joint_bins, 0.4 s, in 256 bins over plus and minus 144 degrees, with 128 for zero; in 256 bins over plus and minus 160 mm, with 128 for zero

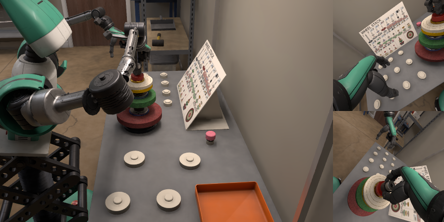R joints 124 31 -85 103 111 -64 0, 442 60 1050, 0 -1 -100, 26 97 -1, 28, tips 15 25 124, 24 68 125, 7 69 124, -10 41 57, -22 41 51. L joints 110 106 -76 125 106 -71 9, 407 353 1000, -4 -16 -99, -97 26 0, 80, tips 15 1 124, 24 -94 125, 6 -95 125, -10 -40 66, -22 -39 59. Torso joints 170. Base. Camera 299 -1087 1574, 19 82 -53, 97 -22 0

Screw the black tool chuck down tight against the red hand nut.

144 122 118 134 114 122 182 35 128 128 128 128 128 128 128 128 128 127 129 127 128 128 128 128 128 129 128 128 127 128 213 128 128 128 128 128 128 128 128 128 128 128 128 128 128 128 126 128 128 128
